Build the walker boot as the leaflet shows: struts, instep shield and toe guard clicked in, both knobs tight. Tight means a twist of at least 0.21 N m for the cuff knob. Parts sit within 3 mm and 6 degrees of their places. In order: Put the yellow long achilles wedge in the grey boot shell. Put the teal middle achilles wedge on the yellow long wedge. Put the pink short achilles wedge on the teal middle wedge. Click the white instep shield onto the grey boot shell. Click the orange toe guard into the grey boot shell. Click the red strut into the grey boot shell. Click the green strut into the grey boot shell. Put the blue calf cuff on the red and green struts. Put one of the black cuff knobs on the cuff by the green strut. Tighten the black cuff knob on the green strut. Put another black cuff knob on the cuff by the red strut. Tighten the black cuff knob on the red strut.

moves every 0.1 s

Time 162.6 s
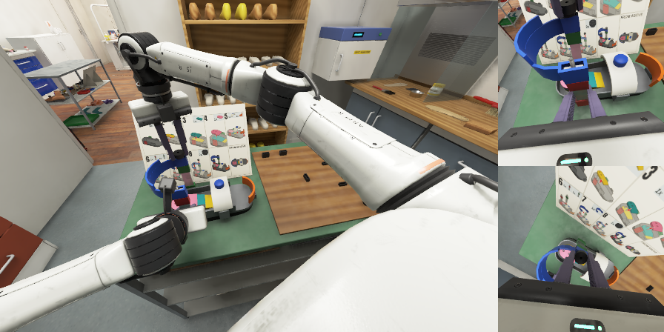C541 R445575349500600500586500552030e514521325 L453604321481570569597500526027e400560237 E465542

R500500501501559499500e499504499
R500500501501559499500
R501500501501559499500
R501500501501559499500
R501500501500559499500
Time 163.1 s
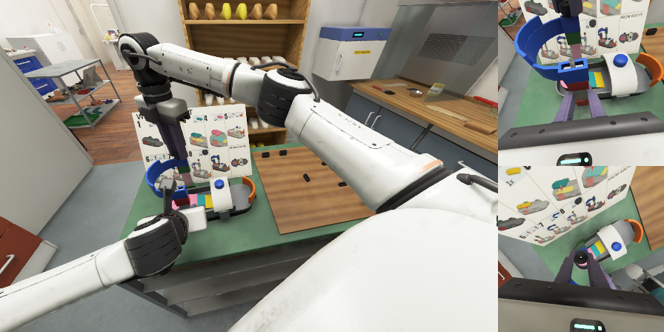C541 R445575349500600500585500447030e515523325 L453604321481570569597500526027e400560237 E465542

R501500501500559499500
R501500501501560499500
R501500501500560499500
R501500501500550499500
R501500501500527499500
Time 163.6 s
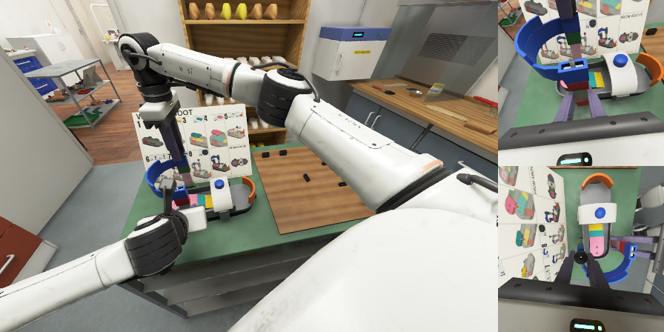C541 R445576349500600500501500400030e515523325 L453604321481570569597500526027e400560237 E465542

hold
hold
R501500501500500499510
hold
hold
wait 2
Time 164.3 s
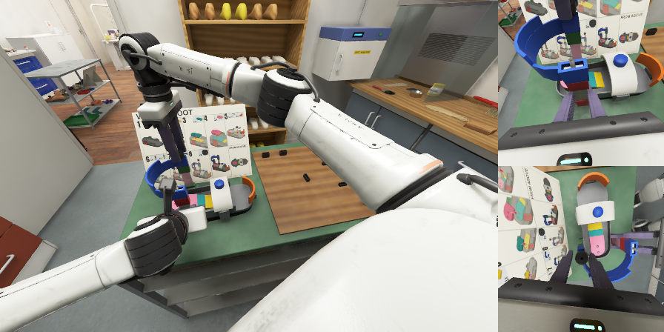C541 R445576349500600500498500400040e515523325 L453604321481570569597500526027e400560237 E465542

hold
R500500499500498500500
R500500500500480500500
R500500500500456500500
R500500500500444500500
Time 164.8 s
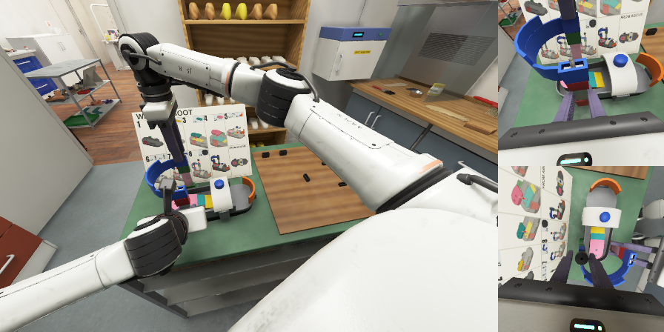C541 R445576349501600500530500405040e514523325 L453604321481570569597500526027e400560237 E465542

R500500500499441500500
R500500500499441500500
R499500499500441500500
R500500499500441501500
R500500500500441500500
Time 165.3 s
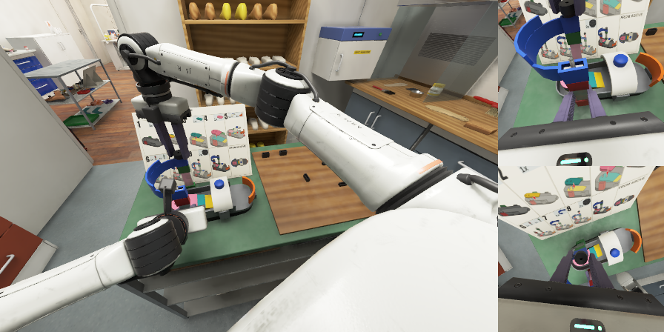C541 R445576349501600500599499484040e514522325 L453604321481570569597500526027e400560237 E465542

R500500501500441500500
R500500500499441500500
R500500500499441500500
R500500500499441500500
R500500500500441501500
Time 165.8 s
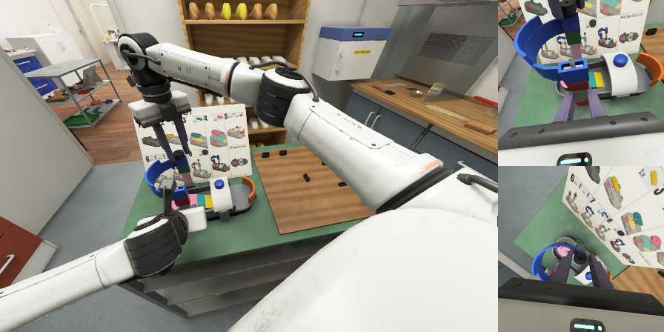C541 R445576349501600500558500581040e514522324 L453604321481570569597500526027e400560237 E465542

R500500499500441501500
R500500500499441500500
R500500500499441500500
R500500500500441500500
R500500500500441500500
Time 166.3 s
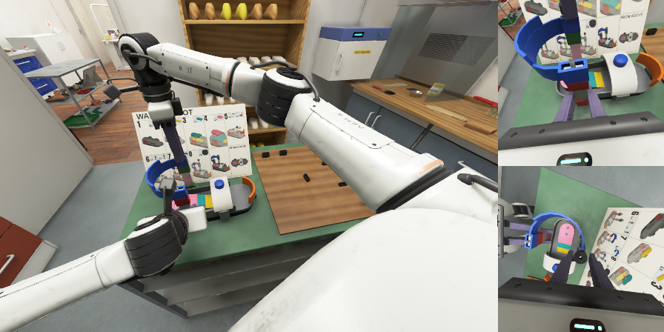C541 R445576349501600500463500593040e515522325 L453604321481570569597500526027e400560237 E465542

R500500500500441500500
R500500500499441500500
R500500500499442500500
R500500500500442500500
R500500500500441500500
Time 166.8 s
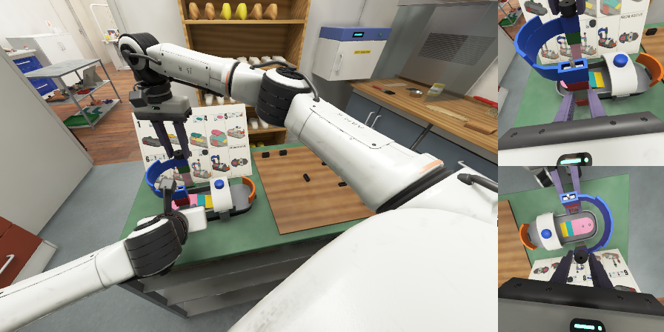C541 R445576349501600500400501509040e514522325 L453604321481570569597500526027e400560237 E465542

R500500500500441500500
R500500499499441500500
R500500500499442500500
R500500500500461500500
R500500500500485500500
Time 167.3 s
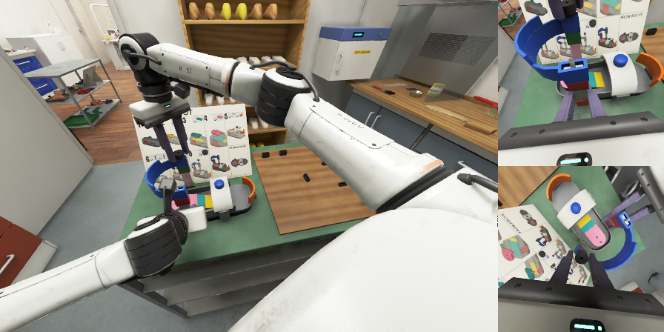C541 R445576349501600500448500415040e514522325 L453604321481570569597500526027e400560237 E465542

R500500500500497500500
hold
R500500500500500500460
hold
hold
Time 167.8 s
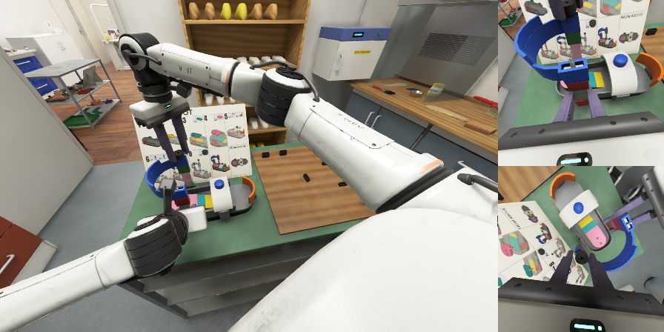C541 R445576349501600500450500413040e514522325 L453604321481570569597500526027e400560237 E465542

hold
hold
hold
R501499501501502500500
R501500501501520500500
R501500501501544499500
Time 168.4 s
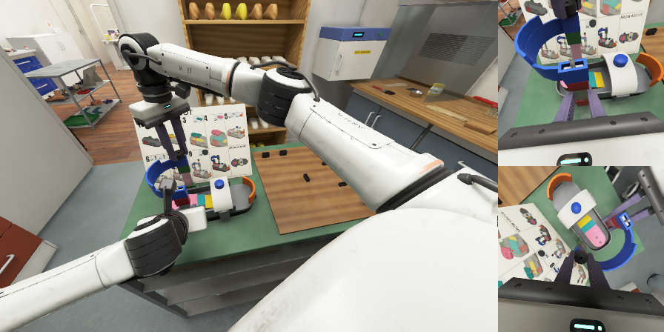C541 R445576349500600500446500416030e515522325 L453604321481570569597500526027e400560237 E465542

R501500501501557499500
R501500501501559499500
R501500501501559499500
R501500501501559499500
R501500501501559499500
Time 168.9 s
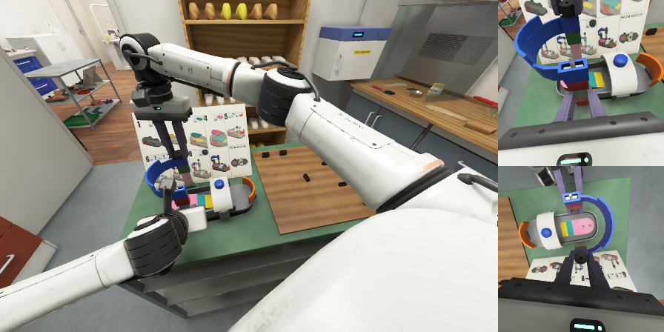C541 R445576349500600499401500516030e515522325 L453604321481570569597500526027e400560237 E465542

R500500501501559499500
R500500501501559498500
R500500501501559498500
R500500500500559499500
R500500500500559500500
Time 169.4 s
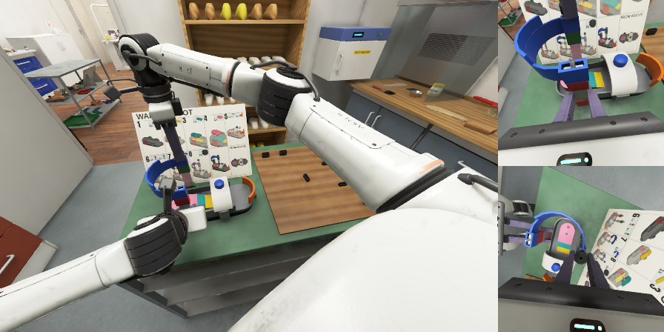C541 R445576349500600500460500591030e515522325 L453604321481570569597500526027e400560237 E465542

R500500501500559499500
R500500501500559499500
R500500501501559500500
R500500501501559500500
R500500501501560500500
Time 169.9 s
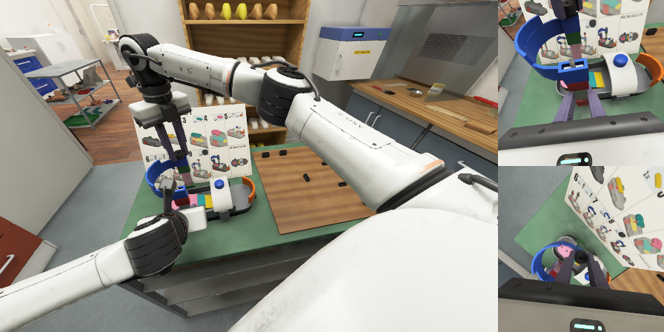C541 R445576349500600500572500570030e515522325 L453604321481570569597500526027e400560237 E465542

R500500502501559500500
R500500502501546499500
R500500502501530499500
R500500502501522500500
R500500502501520499500
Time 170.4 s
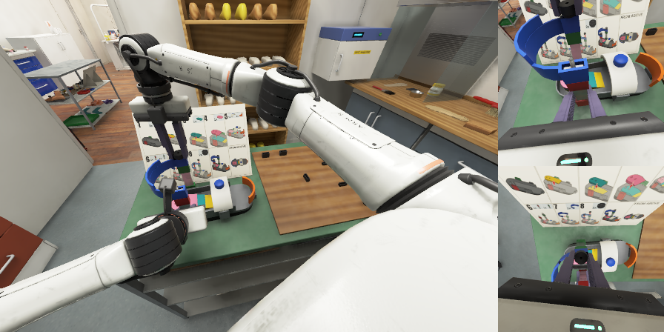C541 R445576349500600499600500501030e515522325 L453604321481570569597500526027e400560237 E465542

R500500502501519499500
R501500502501520499500
R501500502501533499500
R501500502501548499500
R501500502501544499500
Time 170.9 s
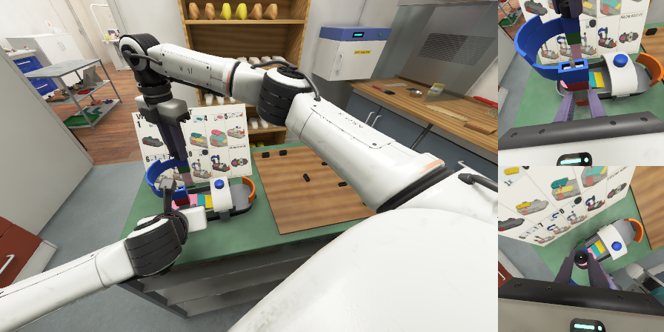C541 R445576349500600499590500455030e515522325 L453604321481570569597500526027e400560237 E465542

R501500502501530499500
R501500502501522499500
R501500502500520499500
R501500502500519499500
R501500501501520499500
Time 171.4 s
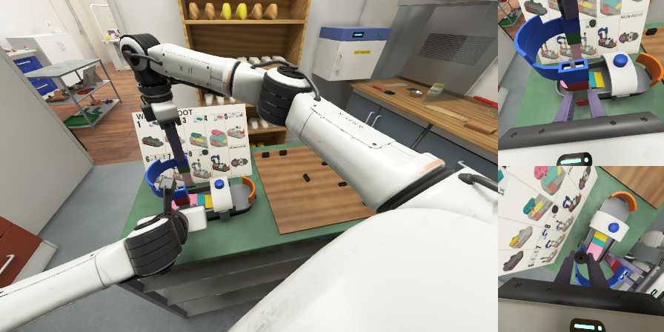C541 R445576349500600499555500416030e515522325 L453604321481570569597500526027e400560237 E465542

R501500501501533499500
R501500501500547499500
R501500501500537499500
R501500501500515499500
R501500501500503499500
